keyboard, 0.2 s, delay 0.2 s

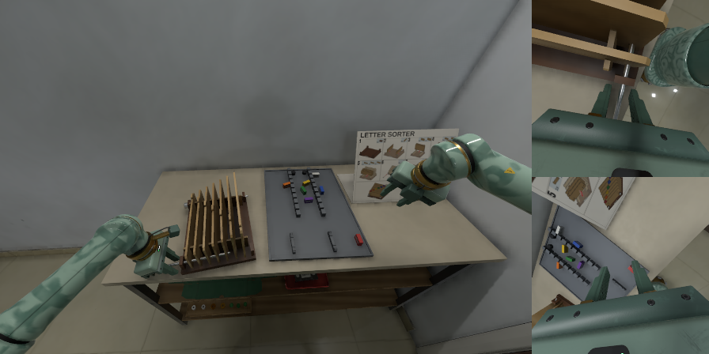R 374 407 363, 0 94 35, 77 22 -60, 40. L -284 585 242, 26 97 6, 20 1 -98, 32. Base. Head 0 42. Camera 1399, 0 67 74, 100 0 0

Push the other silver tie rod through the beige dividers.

L> a15 r3 s3
